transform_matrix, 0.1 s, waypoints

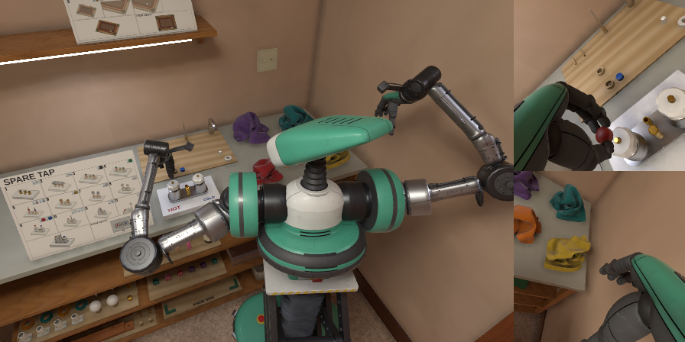R 301 -282 387, 0 0 -100, 100 0 0, 96, tips 15 -12 123, 21 106 124, 4 106 125, -13 107 122, -28 104 102. L 322 481 167, 0 0 -100, -97 -24 0, 15, tips 15 -31 124, 24 -61 125, 7 -62 125, -10 -43 56, -22 -42 51. Base. Camera -545 193 920, 75 -4 -66, -5 -100 0
right matrix: 0.000 1.000 0.000 0.301 1.000 0.000 -0.002 -0.282 -0.002 0.000 -1.000 0.387; gripper: 0.096; thumb: 0.015 -0.012 0.123; index: 0.021 0.106 0.124; middle: 0.004 0.106 0.125; ring: -0.013 0.107 0.122; little: -0.028 0.104 0.102
left matrix: 0.241 -0.971 -0.003 0.322 -0.971 -0.241 -0.005 0.481 0.004 0.004 -1.000 0.167; gripper: 0.015; thumb: 0.015 -0.031 0.124; index: 0.024 -0.061 0.125; middle: 0.007 -0.062 0.125; ring: -0.010 -0.043 0.056; little: -0.022 -0.042 0.051
base: 0.000 0.000 0.000

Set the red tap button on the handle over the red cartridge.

right matrix: 0.000 1.000 -0.001 0.301 1.000 0.000 0.000 -0.283 0.000 -0.001 -1.000 0.387
left matrix: 0.242 -0.970 -0.004 0.324 -0.970 -0.242 -0.004 0.482 0.003 0.005 -1.000 0.146; gripper: 0.001; thumb: 0.015 -0.040 0.121; index: 0.023 -0.059 0.124; middle: 0.006 -0.055 0.122; little: -0.022 -0.042 0.050
base: 0.000 0.000 0.001
